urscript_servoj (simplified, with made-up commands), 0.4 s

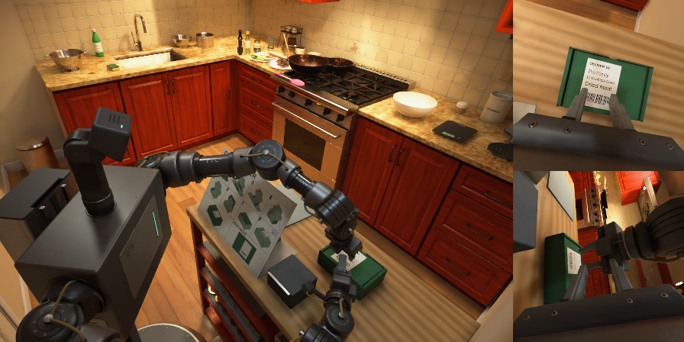R joints 80 17 -97 72 3 23 -9, 673 93 165, 20 97 -11, 2 10 99, 40. L joints 106 3 -122 56 -75 7 5, 712 193 106, 29 27 -92, 68 -74 0, 40. Torso joints 655. Base. Camera 461 -522 924, -6 81 -58, 100 10 3
right: servoj([1.3990, 0.3013, -1.6938, 1.2573, 0.0579, 0.3928, -0.1560])
right: rq_move(162)
left: servoj([1.8513, 0.0487, -2.1301, 0.9813, -1.3081, 0.1252, 0.0956])
left: rq_move(163)
set_torso([0.655])
set_base([0.000, 0.000, 0.0000])

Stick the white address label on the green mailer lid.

right: servoj([1.4122, 0.2969, -1.7258, 1.2532, 0.0895, 0.3927, -0.1328])
left: servoj([2.0270, 0.0776, -2.2151, 1.0168, -1.3169, 0.4119, 0.0502])
set_base([0.000, 0.000, 0.0006])
